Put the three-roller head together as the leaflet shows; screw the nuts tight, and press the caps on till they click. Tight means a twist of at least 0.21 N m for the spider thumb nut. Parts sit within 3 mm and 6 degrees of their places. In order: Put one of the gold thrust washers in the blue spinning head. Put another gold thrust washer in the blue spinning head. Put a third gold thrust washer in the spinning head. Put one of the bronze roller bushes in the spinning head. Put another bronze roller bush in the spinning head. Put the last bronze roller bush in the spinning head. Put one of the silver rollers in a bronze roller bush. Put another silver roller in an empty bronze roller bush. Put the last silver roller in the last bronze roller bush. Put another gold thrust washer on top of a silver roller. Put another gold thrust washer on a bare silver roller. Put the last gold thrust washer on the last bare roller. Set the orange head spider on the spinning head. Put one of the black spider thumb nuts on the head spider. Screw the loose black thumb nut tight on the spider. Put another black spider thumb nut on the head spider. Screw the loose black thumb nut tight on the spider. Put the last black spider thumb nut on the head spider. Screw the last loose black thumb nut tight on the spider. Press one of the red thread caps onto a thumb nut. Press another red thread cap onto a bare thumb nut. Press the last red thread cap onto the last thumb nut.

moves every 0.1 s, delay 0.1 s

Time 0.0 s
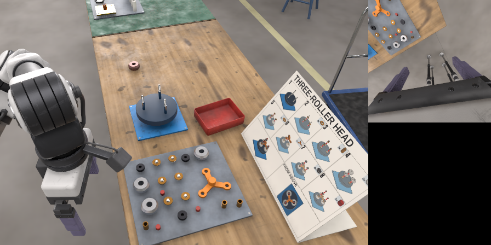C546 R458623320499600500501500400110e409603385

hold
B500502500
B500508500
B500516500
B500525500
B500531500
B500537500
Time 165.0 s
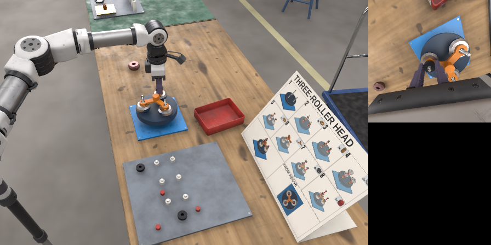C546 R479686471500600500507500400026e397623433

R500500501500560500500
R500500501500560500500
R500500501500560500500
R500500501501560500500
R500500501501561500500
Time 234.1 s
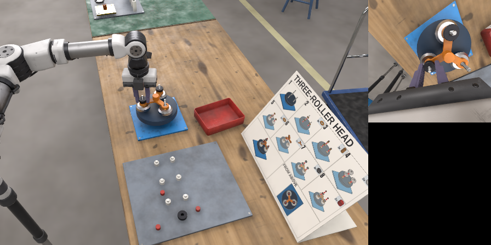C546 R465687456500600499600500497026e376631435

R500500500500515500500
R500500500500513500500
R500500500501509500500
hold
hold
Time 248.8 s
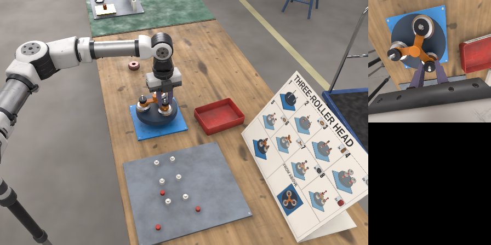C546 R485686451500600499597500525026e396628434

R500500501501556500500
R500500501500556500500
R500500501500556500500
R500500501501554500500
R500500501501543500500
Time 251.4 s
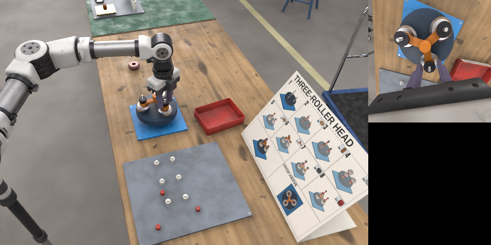C546 R485686451500600500558500582036e396627434

R501500500500441499500
R500500500500440499500
R500499500500440500500
R500500500499441500500
R501500500499441500500
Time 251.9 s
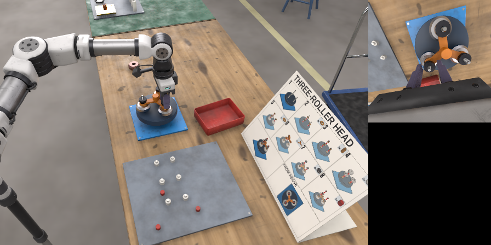C546 R485686451500600500460500592036e396624433

R500500500500441499500
R500500500500440500500
R499500500500441500500
R500500500500441500500
R500500500500441500500
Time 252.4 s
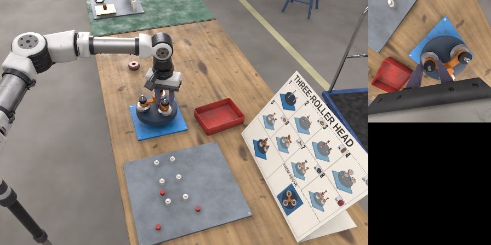C546 R485686451500600500401501514036e396620432

R501500499500440500500
R500500499499440500500
R500500500500441499500
R500500500500441499500
R500500500500445500500e501494498
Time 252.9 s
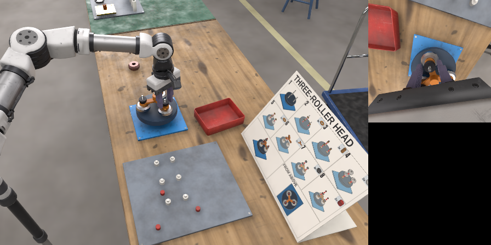C546 R485686451501600500437500423036e397615431

R500499500499463500500
hold
R500500500500497500500
R500500500500500500484
hold
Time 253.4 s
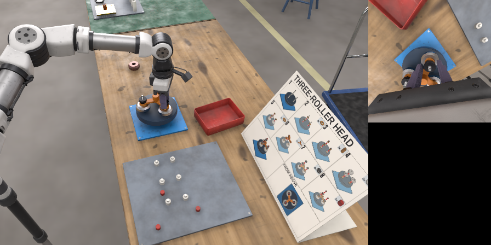C546 R485686451501600500485500401036e397614431

hold
hold
hold
hold
hold
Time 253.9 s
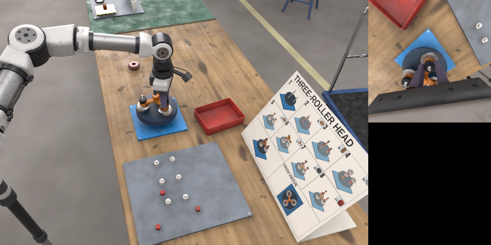C546 R485686451501600500485500401026e397614431

R500500500500500500493
hold
R500500500500500500504
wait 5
R500500500500523500500
R500500500501546500500
R500500500501560500500
R500500500501560500500
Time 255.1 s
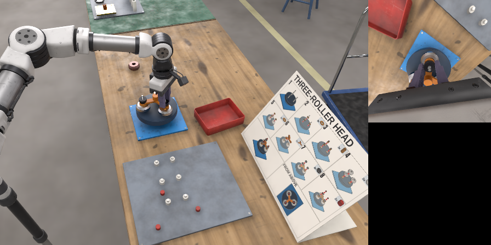C546 R485686451501600500448500415026e397615431

R500500500500560500500
R500500500500560500500
R500501500501561500500
R500501500501561500500
R500501500500560500500
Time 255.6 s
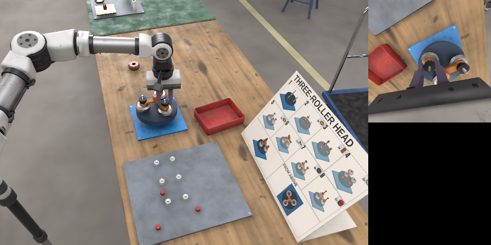C546 R485686451501600500400501502026e396619432

R500501500500560500500
R500501500500560500500
R500501500500558500500
R500501500500545500500
R500501500501531500500
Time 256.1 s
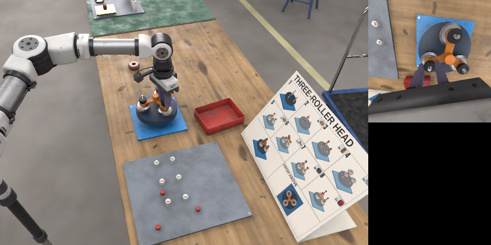C546 R485686451501600499449501586026e396623433

R500501500501522500500
R500501500500520500500
R500501501500520500500
R500501500500523500500
R500501500500535500500
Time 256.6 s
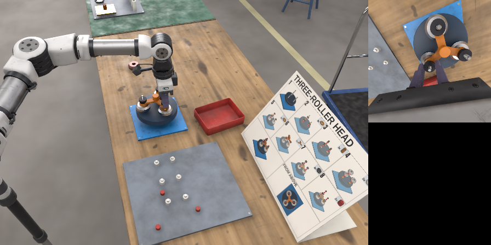C546 R485686451501600500486500599026e396624433

R500501500501547501500
R500501500501543500500
R500501500500531500500
R500501500500522500500
R500501500500520500500
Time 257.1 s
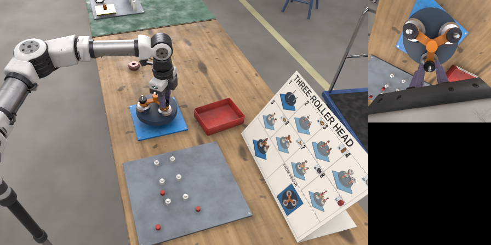C546 R485686451501600500546500589026e396626434

R500501500500520500500
R500501500500522500500
R500501500500535500500
R500501500501549500500
R500501500501558500500e500507501
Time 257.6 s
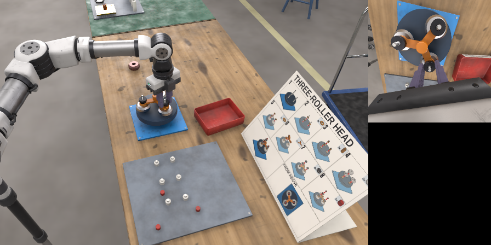C546 R485686451501600499582500558026e396627434

R500501500501560501500
R500501500500561501500
R500501500500561500500
R500501500500560500500
R500501500500558500500
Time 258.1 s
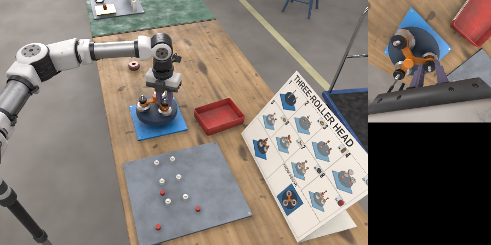C546 R485686451501600500591499459026e396630434

R500501500501545500500
R500501500501530500514
R500501500500514500509
R500501501500505501500
hold
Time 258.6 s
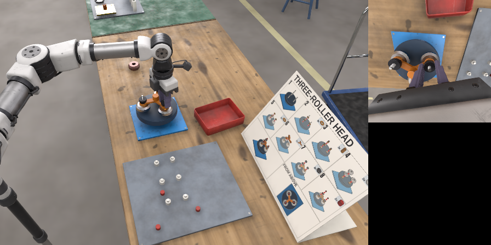C546 R485686451501600499555499416031e396631434

R500500500
hold
hold
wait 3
R500500500500478500500
R500500500500456499500
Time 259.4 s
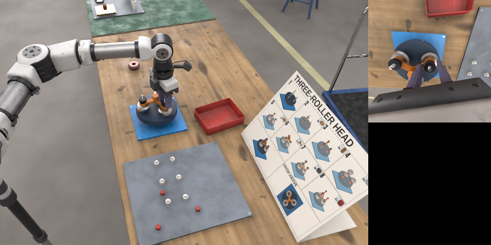C546 R485686451500600500555500416035e396630434

R500499500500444499500
R500499500499443500500
R500500500499442500500
R500500500500442500500
R500500500500443500500
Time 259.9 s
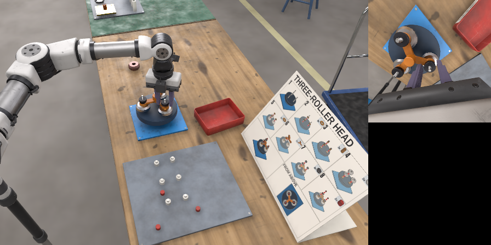C546 R485686451500600499599500488035e396629434

R500500500500443500500e500501500
R500500500500442499500
R500500500500442499500
R500500500500443500500
R500500500499443500500
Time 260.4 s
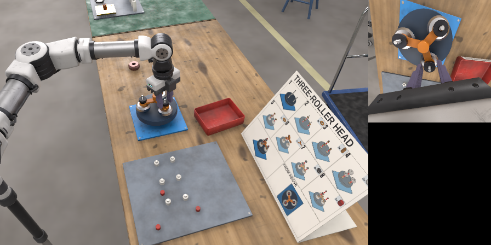C546 R485686451501600500564500577035e396628434

R501500500499443499500
R500500500500442499500
R500500500500442500500
R500500500500443500500
R500500500499443500500
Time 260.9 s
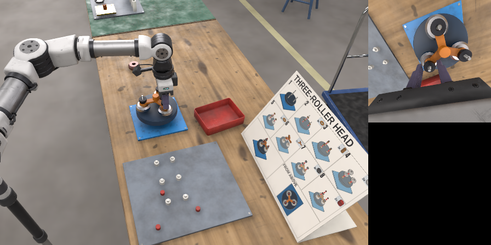C546 R485686451501600500471500596035e396625434

R500500500500443500500
R500500500500442500500
R500500500500442500500
R500500500499442499500
R500500500500443499500
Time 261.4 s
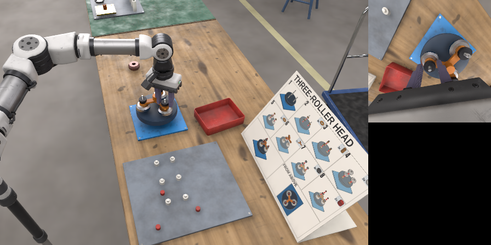C546 R485686451500600500404500528035e396622433

R500500500500443500500
R500500500500443500500
R500499500500442500500
R500499499499443500500
R500500500499443500500
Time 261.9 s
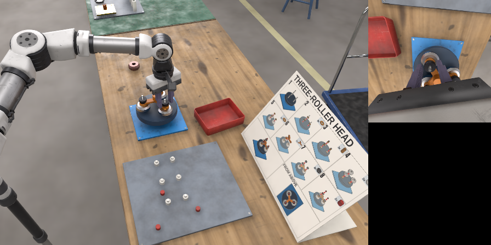C546 R485686451501600500424501435035e397618432

R501500500500446500500
R500500500500464500500
hold
hold
R500501500500500500484
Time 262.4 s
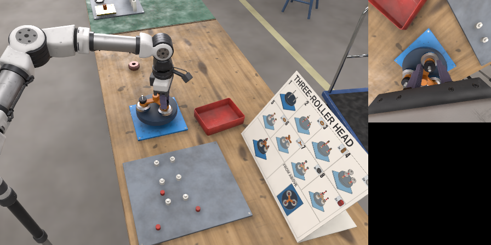C546 R485686451500600500484500401035e398614431

hold
hold
hold
hold
hold
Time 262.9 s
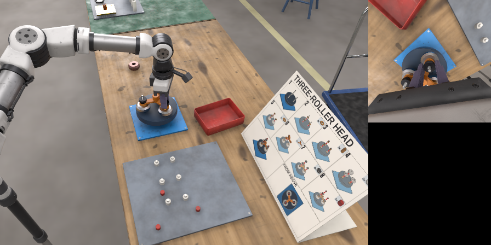C546 R485686451500600500485500401027e398614431

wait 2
R500500500500523500500
R500500500500546500500
R500500500500560500500
R500500500500560500500
R500500500501560500500
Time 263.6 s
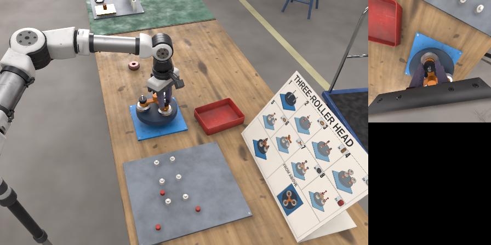C546 R485686451500600500431500428027e397616432

R500500501501560500500
R500500501500561500500
R500500501500561500500
R500500500501560500500
R500500500501560500500
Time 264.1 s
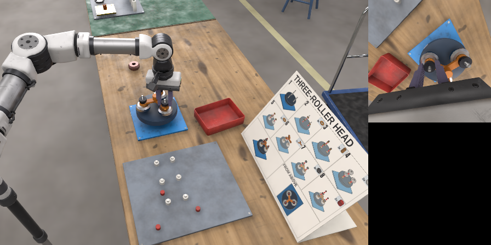C546 R485686451500600499403500523027e396621433

R500500500500560500500
R500500501500561500500
R500500501500561500500
R500500501500561500500
R500500500501560500500
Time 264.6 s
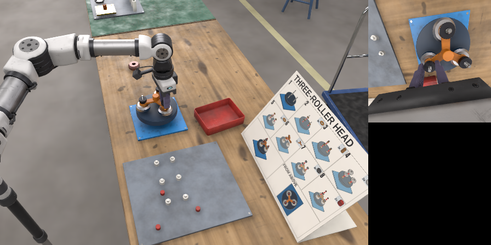C546 R485686451501600499471501596027e396624433

R500500500501560500500
R500500500501560500500
R500500500500561500500
R500500500500561500500
R500500500501560500500
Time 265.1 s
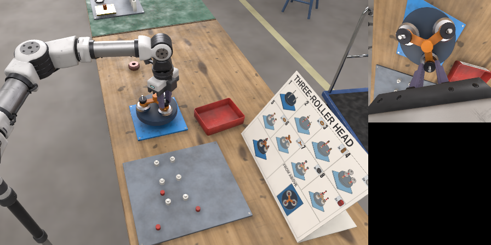C546 R485686451501600499568500574027e396627434

R500500500501560500500
R500500500501560500500
R500500500500561501500
R500500500501561501500
R500500500501561500500e500507501
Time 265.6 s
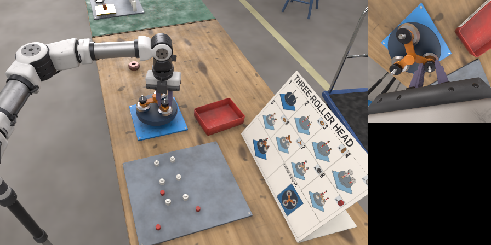C546 R485686451500600499598500479027e396629434

R500500500500558500500
R500500500500545500500
R500500500500529500515
R500500500500514500509
hold
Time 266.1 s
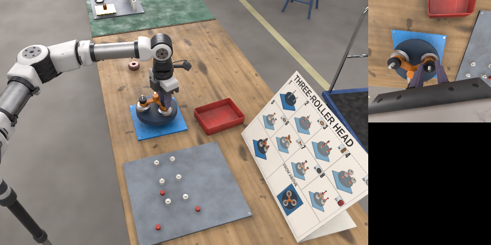C546 R485686451501600500556499417027e396631434

R500500500500501500500
hold
hold
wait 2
R500500500500478500500
R500500500500456500500
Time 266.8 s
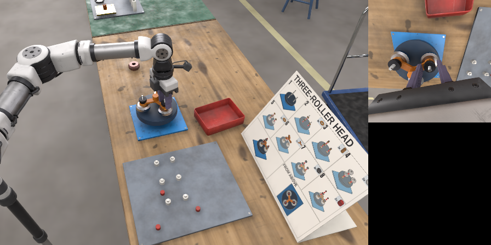C546 R485686451501600500554499416036e396631434

R500500500500443500500
R500500500500442500500
R500500500500442500500
R500500500499443499500
R500500500499443499500
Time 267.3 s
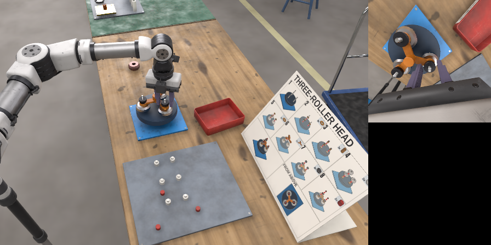C546 R485686451500600500599500488036e396629434

R500500500500442500500
R500500500500442500500
R500500500500443500500
R500500501499443500500
R500500500499442500500
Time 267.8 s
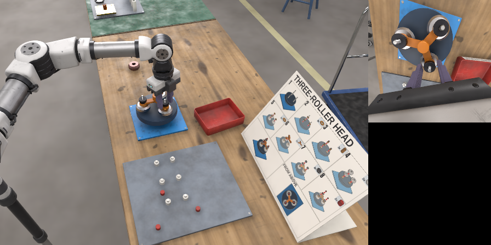C546 R485686451500600500564500576036e396627434

R500500500500442499500
R500500500500443500500
R500500500500443500500
R500500500500442500500
R500500500500442500500
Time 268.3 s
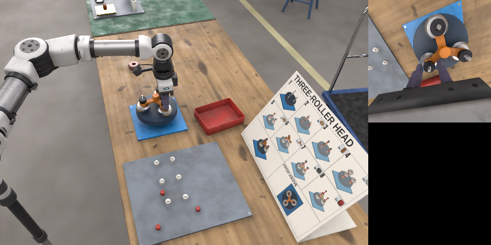C546 R485686451500600499471501596036e396625433

R500499500500442499500
R500500500500443499500
R500500500500443500500e500497499
R500500500499443500500
R500500500499442500500
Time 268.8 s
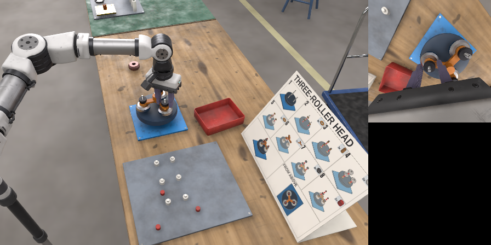C546 R485686451501600500404501528036e396622433

R500500500500442500500
R500500500500442500500
R500500500500443500500
R500499500500443500500
R500500499500443500500
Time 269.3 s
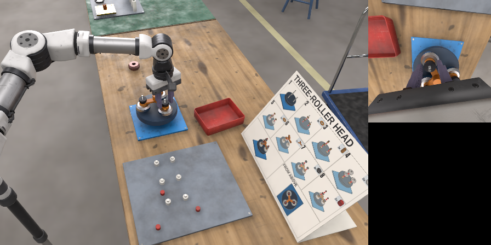C546 R485686451500600500424500435036e397618432

R501500500500446499500
R500500500499464500500
hold
hold
R500500500500500500484
